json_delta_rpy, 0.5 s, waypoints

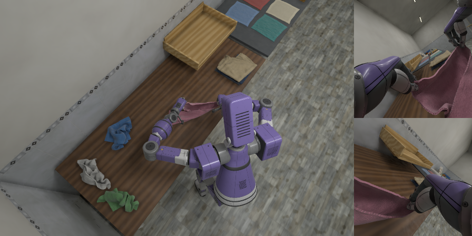R 487 -124 156, 25 -9 -96, 90 -34 27, 0, tips 17 38 125, 22 51 126, 9 51 127, -13 47 122. L 554 126 165, 44 -44 -79, -55 56 -62, 0, tips 16 -40 125, 22 -53 126, 2 -49 127, -12 -47 122. Base. Camera -143 447 1583, 38 -14 -91, -31 -95 2

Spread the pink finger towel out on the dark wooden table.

{"right": {"position": {"x": 0.4, "y": 1.9, "z": 7.4}, "rotation": {"roll": -0.5, "pitch": -1.0, "yaw": 1.0}, "thumb": {"thumb_x": 1.7, "thumb_y": 33.9, "thumb_z": -16.8}, "index": {"index_x": -3.0, "index_y": -19.6, "index_z": -9.3}, "middle": {"middle_x": -3.7, "middle_y": -13.2, "middle_z": -7.5}, "ring": {"ring_x": 0.0, "ring_y": 0.5, "ring_z": 0.0}}, "left": {"position": {"x": -0.1, "y": -1.0, "z": 8.2}, "rotation": {"roll": 2.7, "pitch": 2.9, "yaw": -9.1}, "thumb": {"thumb_x": 3.4, "thumb_y": -33.4, "thumb_z": -16.8}, "index": {"index_x": -2.5, "index_y": 20.3, "index_z": -9.4}, "middle": {"middle_x": 3.8, "middle_y": 11.4, "middle_z": -6.7}, "ring": {"ring_x": 0.0, "ring_y": -0.6, "ring_z": -0.3}}, "base": {"forward": 0.1, "left": -0.1, "turn_left": 0.0}}
